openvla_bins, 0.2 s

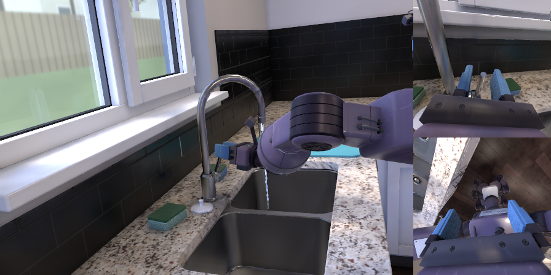R 625 -236 1029, 10 97 24, 91 -19 37, 94. L 49 36 1131, -84 -14 52, 53 -12 84, 37. Camera 1358, -10 -97 -24

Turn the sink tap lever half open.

128 128 128 128 128 128 255 139 129 121 126 126 129 101
